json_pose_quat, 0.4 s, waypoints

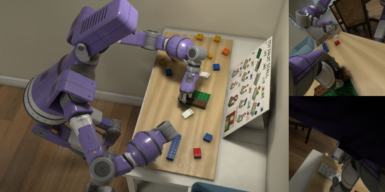R 340 -255 44, 0 0 -100, -96 29 0, 26, tips 16 18 107, 16 75 108, 7 43 75, -10 40 66. L 511 52 51, 1 -1 -100, 29 96 -1, 25, tips 16 -26 124, 24 -67 125, 6 -67 125, -10 -43 56. Base. Camera 507 -1076 1498, -10 61 -79, 99 10 -5
{"right": {"position": [0.340, -0.255, 0.044], "rotation": [0.000, 0.596, -0.803, -0.002], "gripper": 0.026, "thumb": [0.016, 0.018, 0.107], "index": [0.016, 0.075, 0.108], "middle": [0.007, 0.043, 0.075], "ring": [-0.010, 0.040, 0.066]}, "left": {"position": [0.511, 0.052, 0.051], "rotation": [0.004, 0.148, 0.989, -0.005], "gripper": 0.025, "thumb": [0.016, -0.026, 0.124], "index": [0.024, -0.067, 0.125], "middle": [0.006, -0.067, 0.125], "ring": [-0.010, -0.043, 0.056]}, "base": [0.000, 0.000, 0.000]}

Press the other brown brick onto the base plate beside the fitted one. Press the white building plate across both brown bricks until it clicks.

{"right": {"position": [0.340, -0.255, 0.038], "rotation": [0.000, 0.593, -0.805, -0.001], "gripper": 0.027, "index": [0.016, 0.075, 0.107], "ring": [-0.010, 0.040, 0.065]}, "left": {"position": [0.512, 0.051, 0.050], "rotation": [0.006, 0.148, 0.989, -0.004], "gripper": 0.010, "thumb": [0.019, -0.060, 0.110], "index": [0.021, -0.048, 0.119], "middle": [0.006, -0.050, 0.118]}, "base": [-0.001, 0.000, 0.000]}
